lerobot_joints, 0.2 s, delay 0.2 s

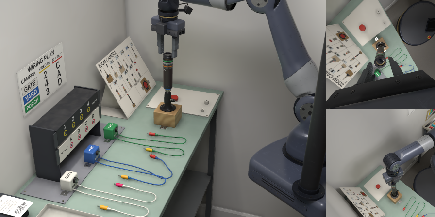R joints -20 37 53 0 89 -86, 562 181 275, 0 1 -100, -96 -27 -1, 48. Torso joints 406. Camera -671 1115 912, 70 -52 -49, -60 -80 0
{"j1.pos": -19.7, "j2.pos": 37.2, "j3.pos": 53.3, "j4.pos": 0.3, "j5.pos": 89.1, "j6.pos": -86.0, "grip.pos": 43, "t1.pos": 405.8}

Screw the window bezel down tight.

{"j1.pos": -19.8, "j2.pos": 37.3, "j3.pos": 53.5, "j4.pos": 0.0, "j5.pos": 88.9, "j6.pos": -133.5, "grip.pos": 43, "t1.pos": 405.8}
